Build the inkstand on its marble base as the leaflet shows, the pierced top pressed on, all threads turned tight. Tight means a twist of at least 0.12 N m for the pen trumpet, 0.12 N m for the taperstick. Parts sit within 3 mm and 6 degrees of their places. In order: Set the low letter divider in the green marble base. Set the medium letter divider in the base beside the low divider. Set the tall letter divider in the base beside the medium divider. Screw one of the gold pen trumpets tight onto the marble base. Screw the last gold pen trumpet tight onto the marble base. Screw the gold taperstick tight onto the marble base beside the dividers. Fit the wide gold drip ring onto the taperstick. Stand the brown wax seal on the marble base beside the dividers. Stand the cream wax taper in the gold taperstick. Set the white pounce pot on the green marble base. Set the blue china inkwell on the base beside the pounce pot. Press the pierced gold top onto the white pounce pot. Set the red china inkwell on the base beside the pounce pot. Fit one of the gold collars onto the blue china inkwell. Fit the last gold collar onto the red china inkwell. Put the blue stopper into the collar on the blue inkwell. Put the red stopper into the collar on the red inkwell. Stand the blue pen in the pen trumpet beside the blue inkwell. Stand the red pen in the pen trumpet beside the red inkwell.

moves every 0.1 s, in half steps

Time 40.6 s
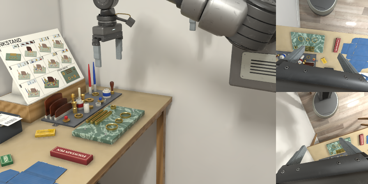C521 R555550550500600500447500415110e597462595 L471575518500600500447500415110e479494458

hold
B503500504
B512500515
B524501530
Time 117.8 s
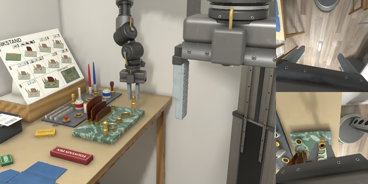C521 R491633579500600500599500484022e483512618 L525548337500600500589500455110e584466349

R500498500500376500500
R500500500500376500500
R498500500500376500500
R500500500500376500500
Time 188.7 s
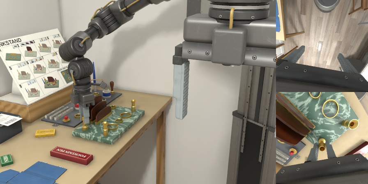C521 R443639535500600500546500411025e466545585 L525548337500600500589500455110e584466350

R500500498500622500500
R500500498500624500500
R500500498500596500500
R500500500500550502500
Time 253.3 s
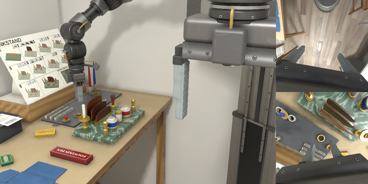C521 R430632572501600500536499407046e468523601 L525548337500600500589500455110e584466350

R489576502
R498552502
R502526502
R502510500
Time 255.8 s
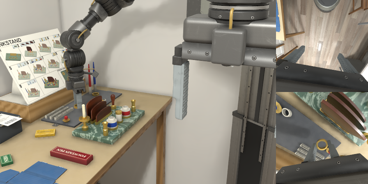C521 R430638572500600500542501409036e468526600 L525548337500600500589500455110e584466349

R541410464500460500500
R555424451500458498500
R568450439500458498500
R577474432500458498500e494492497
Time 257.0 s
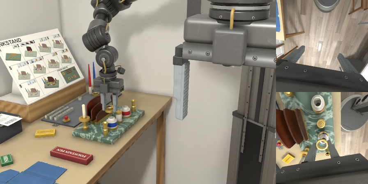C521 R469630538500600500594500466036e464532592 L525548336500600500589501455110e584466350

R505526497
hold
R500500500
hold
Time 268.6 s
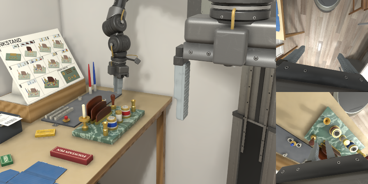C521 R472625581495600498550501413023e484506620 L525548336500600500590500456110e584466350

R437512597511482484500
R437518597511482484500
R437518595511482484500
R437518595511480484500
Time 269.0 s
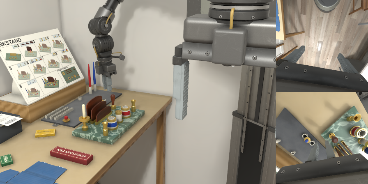C521 R459628600506600505561501420023e483507619 L525548336500600500590500456110e584466350

R442526589511482486500
R446538580510484488500
R459546562508490491500e469552466
R475544536505494497500e475540471
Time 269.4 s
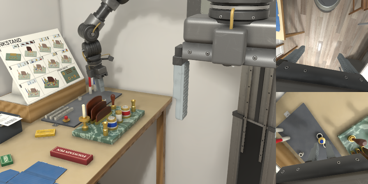C521 R450635614513599511568499426023e478516613 L525548337500600500590500456110e584466350

R489532514
R500516502502498500500
R502504500
L502500500
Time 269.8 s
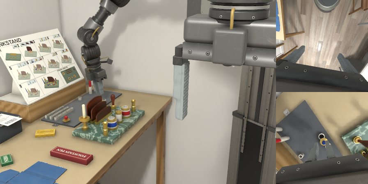C521 R449638615513598512568500427023e476519611 L525548336500600500590500456110e584466350

hold
hold
R500498500498496502500
R500496498495492505500
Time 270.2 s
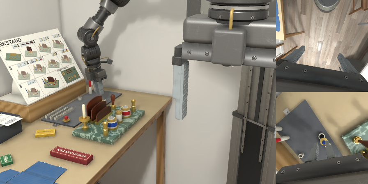C521 R449638615512599511570500428023e476519611 L525548337500600500590500456110e584466350

R501494496490484508500
R501496494488478510500
R501500494486472512500
R499506494486472512500
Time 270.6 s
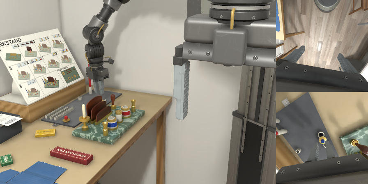C521 R449638614504600504580500440023e479516614 L525548337500600500590500456110e584466350

R499506496488478508500
R501504494493486507500
hold
hold
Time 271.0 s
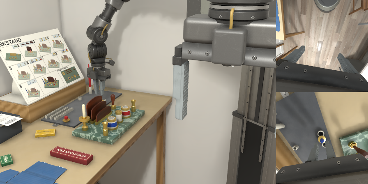C521 R449639613500600500585500447023e480515616 L525548337500600500590500456110e584466350

hold
hold
R500510502
R500522502
R502534500
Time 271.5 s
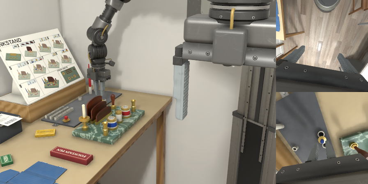C521 R449641613500600500585500447023e480516615 L525548337500600500590500456110e584466350

R502538498
R502532500
R500520500
R500508500500500500500
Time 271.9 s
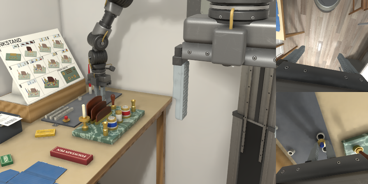C521 R449647613500600500585500447023e479521613 L525548337500600500590500456110e584466350

hold
hold
R500500500500500500487
hold
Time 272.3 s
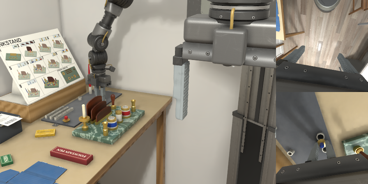C521 R449647613500600500585500447023e478521612 L525548337500600500590500456110e584466350

hold
hold
R500500500
R500486500500500500494
R500468498
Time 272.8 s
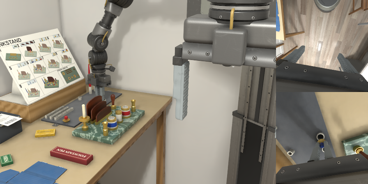C521 R449646613500600500585500447014e479521613 L525548337500600500590500456110e584466350

R502438490
R506414477
R512402453
R520408430
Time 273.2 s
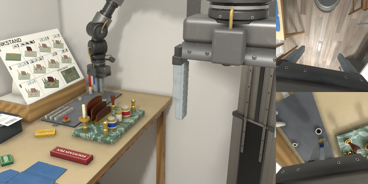C521 R450634610500600500585501447014e482509618 L525548337500600500590500456110e584466350

R524426409
R526446397
R527466389
R530478383
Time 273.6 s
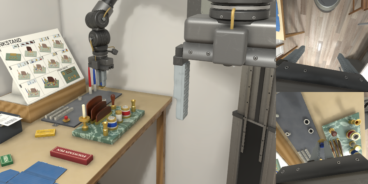C521 R455620590500600501585501447014e484504619 L525548336500600500590500456110e584466350

R531488380
R531494380
R531498382
R531500382e446552446
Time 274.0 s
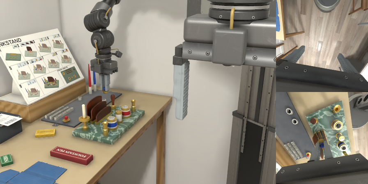C521 R461618570500600500585500447014e477512613 L525548337500600500590500456110e584466350

R531504382
R528510383
R528530395
R523550413
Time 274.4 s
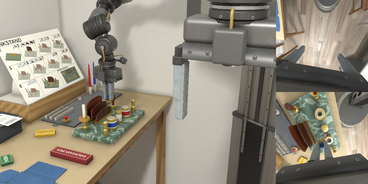C521 R467621545500600500585500447014e466524599 L525548336500600500590500456110e584466350

R515556448
R508548477
R503528496
hold
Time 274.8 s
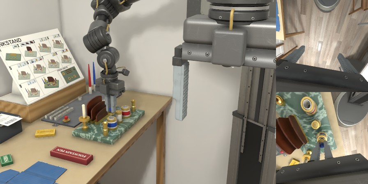C521 R469629537500600500585500447014e464533592 L525548336500600500590500456110e584466350

hold
hold
hold
hold
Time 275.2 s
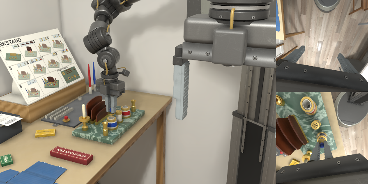C521 R469630537500600500585500447014e464533592 L525548336500600500590500456110e584466350

R500506500498500502500
R500512500495500503500
R500518500
R500518500
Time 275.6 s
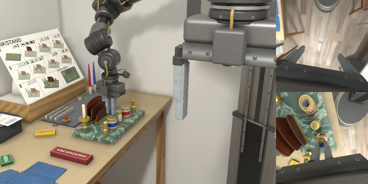C521 R469632537499600498585500447014e465533593 L525548337500600500590500456110e584466350

R500516500
R500512500
hold
hold
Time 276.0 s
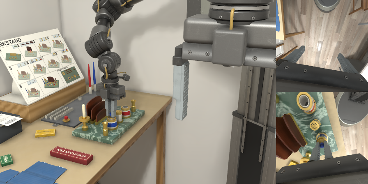C521 R469635537499600498585500447014e465535592 L525548336500600500590500456110e584466350

hold
R502500500500500500510
R500500500500500500509
hold
hold
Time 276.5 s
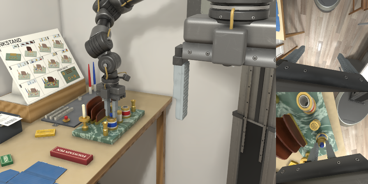C521 R469635537499600498585500447023e465535592 L525548336500600500590500456110e584466350

R500498500
R500486500
R495468503500502500500
R476448510500508500500
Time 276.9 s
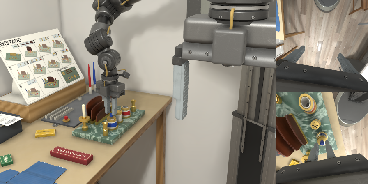C521 R469631538499600498584500446023e465533593 L525548336500600500590500456110e584466350

R453440522500514498500
R427450534500520498500
R409470543500526498500
R398488547502528500500
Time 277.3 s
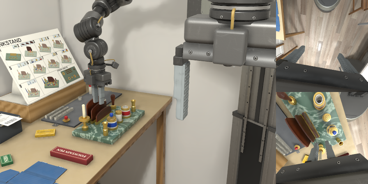C521 R454622544499600498576499434023e466525598 L525548336500600500590500456110e584466350

R396500547502528500500
R394506547502528500500
R396510547500528500500e488496486
R399520545500528500500
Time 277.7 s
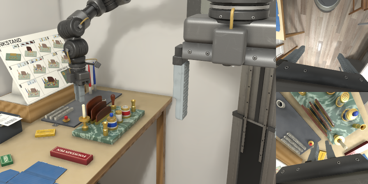C521 R434624553500600499562499421023e465524597 L525548336500600500590500456110e584466350

R403532544500528500500
R420554537502526500500
R440568528502520500500
R467566517502512500500
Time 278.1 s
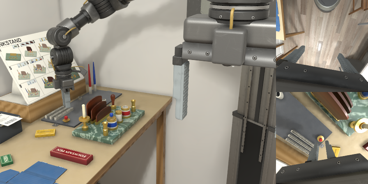C521 R419634560501600500549499413023e461529589 L525548337500600500590500456110e584466349

R484548507
R498526502
hold
hold
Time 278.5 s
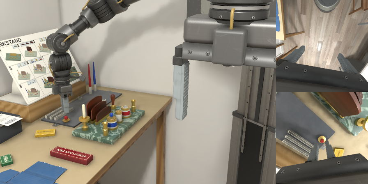C521 R418639561500600500548500412023e461533585 L525548336500600500590500456110e584466349

R500500500500502500500
hold
R500502500500500500500
R500506498
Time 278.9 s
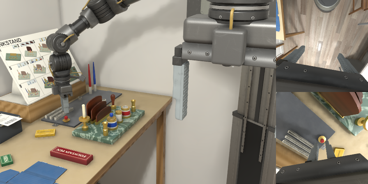C521 R418639561500600500547500412023e461533585 L525548336500600500590500456110e584466350

R500514498
R498526500
R500538500
R500538500
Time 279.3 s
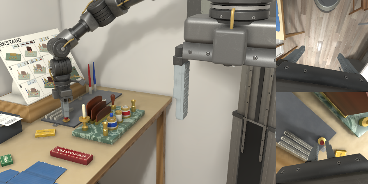C521 R418645560500600500547500412023e460536583 L525548336500600500590500456110e584466349

R500528500
R500514502
R502506500
hold
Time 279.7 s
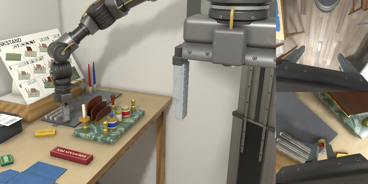C521 R418648560500600500547500412023e461539581 L525548337500600500590500456110e584466350

hold
R500500500500500500487
hold
hold
hold
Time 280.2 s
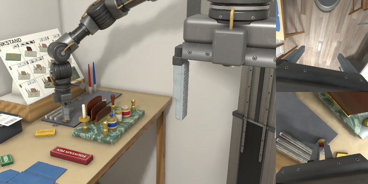C521 R418648560500600500547500412014e461539581 L525548337500600500590500456110e584466350

R500498500500500500494
hold
R500492500
R502480500
R506454501
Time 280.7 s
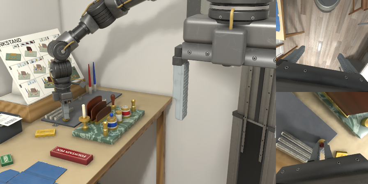C521 R418645560500600500547500412014e461538582 L525548336500600500590500456110e584466350

R516426501
R536406504e513434567
R560402504e525430577
R584412507e535434579
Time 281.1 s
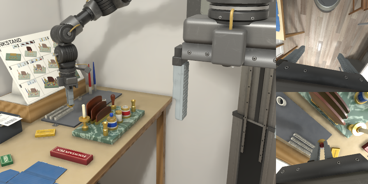C521 R426628561499600500547500412014e463527594 L525548336500600500590500456110e584466350

R600426507
R614444510
R620460511
R622470509
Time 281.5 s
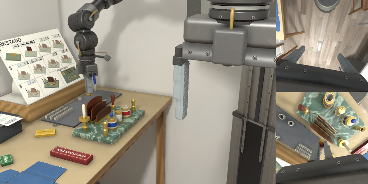C521 R445618563499600500547500412014e471517607 L525548337500600500590500456110e584466350

R625478507
R627490508
R625506507
R612530509
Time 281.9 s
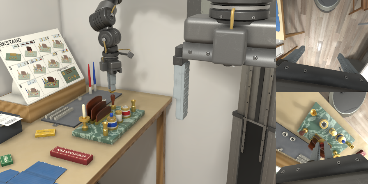C521 R469616564500600500547500412014e478511614 L525548337500600500590500456110e584466350

R590560508
R560572504
R532566504
R510542502
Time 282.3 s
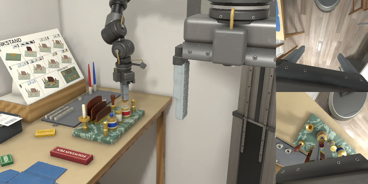C521 R482629566500600500547500412014e478517614 L525548337500600500590500456110e584466350

R502520500
hold
hold
hold
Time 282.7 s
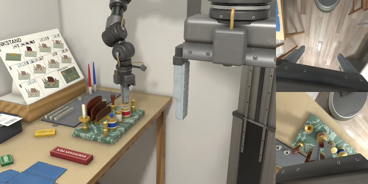C521 R482630566500600500547500412014e478518613 L525548336500600500590500456110e584466350

R500506500
R500512500
R500516500
R500516500
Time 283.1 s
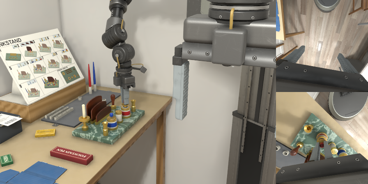C521 R482633566500600500547500412014e478520613 L525548337500600500590500456110e584466350

R502516500
R502512500
hold
R500502500
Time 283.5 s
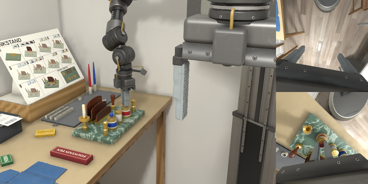C521 R482635566500600500547500412014e478521612 L525548337500600500590500456110e584466350

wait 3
R500500500500500500510
R500500500500500500509
hold
hold
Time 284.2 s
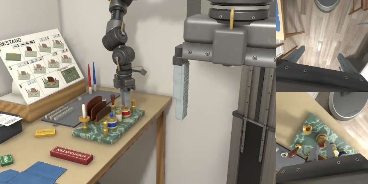C521 R482635566500600500547500412023e478521612 L525548337500600500590500456110e584466350

R500490500
R500474502
R491456519
R478442543500504500500
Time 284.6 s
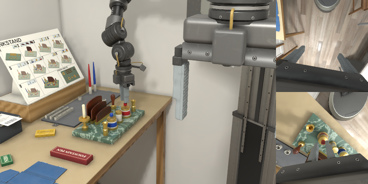C521 R481629568500600500547500412023e479518614 L525548336500600500590500456110e584466350

R467442573500506500497
R458456592500508500500
R449470605500508500500
R449476609500510500500
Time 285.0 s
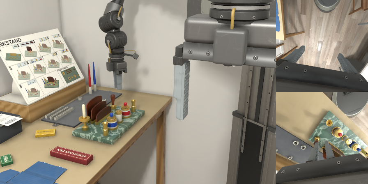C521 R474621583500600500543500410020e485503620 L525548337500600500590500456110e584466350

R449476609500510500500e535452522
R449476607500510500500
R447476606500510502500
R448478611500510500500
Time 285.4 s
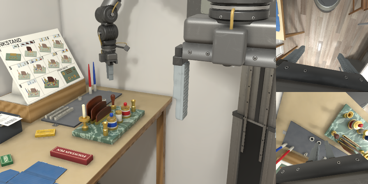C521 R463617604500600500537499407020e491495624 L525548336500600500590500456110e584466349

R449478609500510500500
R449476609502510500500
R449476609502510500500
R449476607502510500500
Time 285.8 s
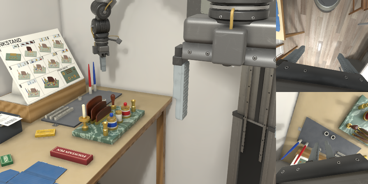C521 R452612628500600500530500405020e492493624 L525548337500600500590500456110e584466349

R449478607500510500500
R449478607500508500500
R450478601502508502500
R456480590502506500500
